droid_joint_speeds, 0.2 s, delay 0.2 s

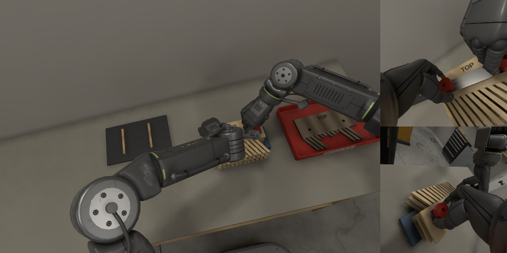R joints 93 24 -99 64 132 -77 -81, 556 -64 116, -1 -1 -100, -42 91 0, 23, tips 13 15 105, 13 64 105, 6 37 62, -9 34 55, -18 33 49. L joints 117 18 -126 103 70 -63 106, 557 56 118, 0 0 -100, -97 -24 0, 24, tips 12 -14 105, 13 -64 105, 5 -36 62, -8 -34 55, -18 -33 50. Torso joints 672. Base. Camera 268 114 814, 44 2 -90, -19 -97 -11

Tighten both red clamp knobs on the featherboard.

[0.16, 0.41, -0.17, 0.74, -0.09, 0.96, 1.14, 0.97, 0.001, 0.023, -0.009, 0.003, -0.021, -0.013, 0.000, 0.000, -0.006, 0.000, 0.000, 0.000, 0.004, -0.001, -0.005, 0.03, 0.39, -0.03, 0.26, -0.37, 0.70, -0.93, 0.97, 0.012, -0.117, -0.039, 0.016, 0.113, -0.041, 0.000, 0.000, -0.012, 0.000, 0.000, -0.015, 0.002, 0.000, -0.008, 0.001, 0.000, 0.000, 0.00]
